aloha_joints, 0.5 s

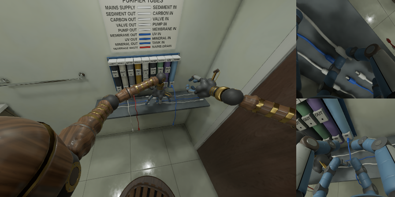R joints 63 89 -96 125 28 -33 -138, 773 -134 1160, 78 51 -36, -8 -49 -87, 40, tips 0 -30 179, 30 0 179, 0 30 179, -30 0 179. L joints 24 64 -73 76 60 -98 70, 786 98 884, 1 0 -100, -92 -40 -1, 8, tips 0 14 177, 116 0 177, 0 -14 178, -120 0 176. Torso joints 337. Base. Head 15 44. Camera 118 20 1586, 69 19 -70, 26 -97 0
[0.417, 1.111, -1.270, 1.332, 1.040, -1.717, 1.217, 0.04, 0.000, 0.014, 0.177, 0.116, 0.000, 0.177, 0.000, -0.014, 0.178, -0.120, 0.000, 0.176, 1.101, 1.550, -1.682, 2.188, 0.485, -0.582, -2.401, 0.20, 0.000, -0.030, 0.179, 0.030, 0.000, 0.179, 0.000, 0.030, 0.179, -0.030, 0.000, 0.179, 0.337, 0.000, 0.000, 0.000, 0.263, 0.766]

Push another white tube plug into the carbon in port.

[0.425, 1.123, -1.249, 1.382, 1.051, -1.758, 1.243, 0.00, 0.000, -0.003, 0.167, 0.115, 0.000, 0.178, 0.000, 0.011, 0.161, -0.119, 0.000, 0.176, 1.101, 1.550, -1.682, 2.189, 0.484, -0.582, -2.401, 0.21, 0.000, -0.030, 0.178, 0.030, 0.000, 0.179, 0.000, 0.030, 0.179, -0.030, 0.000, 0.178, 0.337, 0.000, 0.000, 0.000, 0.261, 0.767]
